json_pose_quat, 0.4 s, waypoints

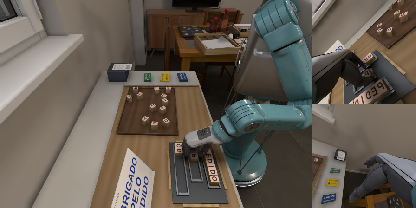R 477 74 448, 0 0 -100, 100 0 0, 96, tips 15 -12 123, 21 106 124, 4 106 125. L 156 569 54, 1 -2 -100, -85 -52 0, 18, tips 14 -24 124, 15 -70 126, 6 -43 66. Base. Camera 83 921 555, 42 -65 -64, -84 -54 -1
{"right": {"position": [0.477, 0.074, 0.448], "rotation": [0.002, -0.708, -0.707, -0.002], "gripper": 0.096, "thumb": [0.015, -0.012, 0.123], "index": [0.021, 0.106, 0.124], "middle": [0.004, 0.106, 0.125]}, "left": {"position": [0.156, 0.569, 0.054], "rotation": [0.005, 0.873, -0.488, 0.006], "gripper": 0.018, "thumb": [0.014, -0.024, 0.124], "index": [0.015, -0.070, 0.126], "middle": [0.006, -0.043, 0.066]}, "base": [0.000, 0.000, 0.000]}

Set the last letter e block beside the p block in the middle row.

{"left": {"position": [0.232, 0.542, 0.084], "rotation": [0.005, 0.813, -0.582, 0.006], "gripper": 0.019, "thumb": [0.015, -0.023, 0.124], "middle": [0.006, -0.043, 0.072]}}
